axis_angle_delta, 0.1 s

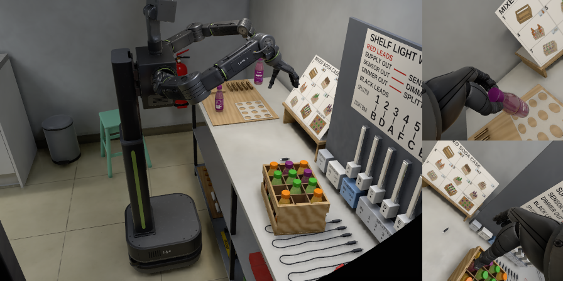R 500 -443 1251, 0 0 -100, 100 -1 0, 81, tips 13 -10 103, 18 89 104, 3 90 105, -11 90 102, -24 88 86. L 652 200 1137, 1 1 -100, -100 4 -1, 23, tips 13 -18 104, 20 -55 105, 5 -53 105, -8 -35 47, -18 -35 43. Base. Camera -67 -1657 1806, 19 83 -52, 97 -23 -1

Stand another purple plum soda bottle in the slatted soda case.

right position: 0.0 0.0 0.0; rotation: -0.68 -0.71 0.19 0.1; thumb: 0.0 0.0 0.0
left position: -1.5 -5.9 0.7; rotation: -0.01 0.05 -1.00 7.2; gripper: 0.9; thumb: 0.1 -1.3 -0.3; index: -0.1 0.7 -0.2; middle: 0.1 0.7 -0.3; ring: 0.0 -0.1 -0.1; little: 0.0 0.0 0.0
base: 0.0 0.0 0.0
